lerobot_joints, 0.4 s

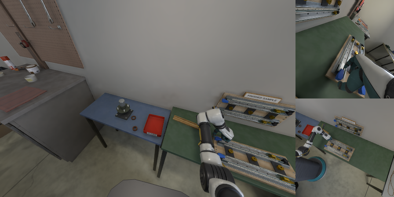R joints 34 6 63 -32 -100 92, 512 -392 66, 0 0 -100, -18 -98 0, 30, tips 15 16 124, 15 78 125, 6 44 74, -10 40 64, -21 39 59. Torso joints 445. Base. Camera 76 14 698, 75 16 -64, 20 -98 0
{"j1.pos": 33.7, "j2.pos": 6.3, "j3.pos": 63.1, "j4.pos": -32.0, "j5.pos": -99.7, "j6.pos": 91.7, "grip.pos": 31, "thumb_x.pos": 14.7, "thumb_y.pos": 15.9, "thumb_z.pos": 124.2, "index_x.pos": 14.7, "index_y.pos": 77.8, "index_z.pos": 125.3, "middle_x.pos": 6.2, "middle_y.pos": 43.6, "middle_z.pos": 73.5, "ring_x.pos": -9.8, "ring_y.pos": 40.0, "ring_z.pos": 63.6, "little_x.pos": -21.4, "little_y.pos": 39.5, "little_z.pos": 58.6, "t1.pos": 444.7, "forward.pos": 0.0, "left.pos": 0.0, "turn_left.pos": 0.0}

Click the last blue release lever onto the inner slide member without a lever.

{"j1.pos": 34.5, "j2.pos": 6.5, "j3.pos": 66.0, "j4.pos": -32.3, "j5.pos": -102.8, "j6.pos": 89.5, "grip.pos": 31, "thumb_x.pos": 14.8, "thumb_y.pos": 15.8, "thumb_z.pos": 124.2, "index_x.pos": 14.7, "index_y.pos": 77.9, "index_z.pos": 125.3, "middle_x.pos": 6.2, "middle_y.pos": 43.9, "middle_z.pos": 73.9, "ring_x.pos": -9.9, "ring_y.pos": 40.0, "ring_z.pos": 65.9, "little_x.pos": -21.3, "little_y.pos": 39.5, "little_z.pos": 59.6, "t1.pos": 444.7, "forward.pos": 0.0, "left.pos": -0.1, "turn_left.pos": 0.0}
